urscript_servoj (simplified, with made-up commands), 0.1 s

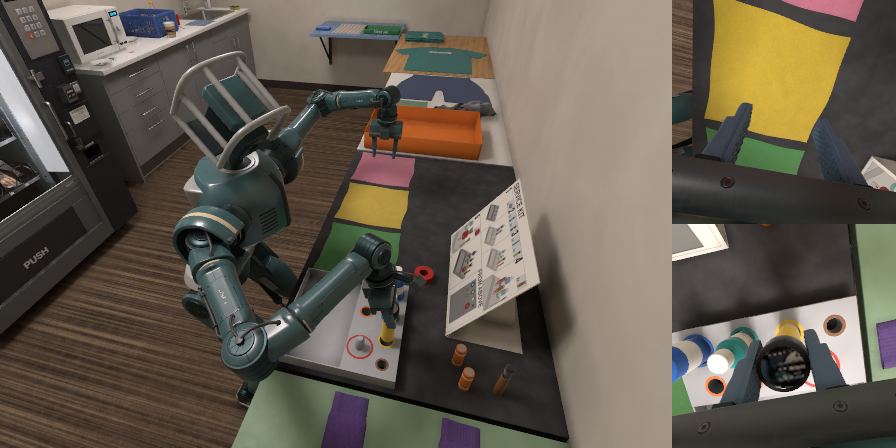R joints 88 51 -74 107 -99 95 -127, 494 -226 144, 26 1 -96, 1 -100 -1, 39. L joints 141 77 -121 104 -75 106 -64, 378 421 209, 0 -1 -100, 100 1 0, 60. Torso joints 295. Base. Camera 505 -765 863, -20 74 -64, 97 24 -2
right: servoj([1.5366, 0.8902, -1.2882, 1.8604, -1.7296, 1.6573, -2.2090])
right: rq_move(165)
left: servoj([2.4588, 1.3524, -2.1084, 1.8094, -1.3070, 1.8516, -1.1127])
left: rq_move(116)
set_torso([0.295])
set_base([0.000, 0.000, 0.0000])

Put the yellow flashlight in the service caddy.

right: servoj([1.5286, 0.8947, -1.2906, 1.8683, -1.7341, 1.6510, -2.2054])
right: rq_move(177)
set_base([0.000, 0.000, 0.0001])
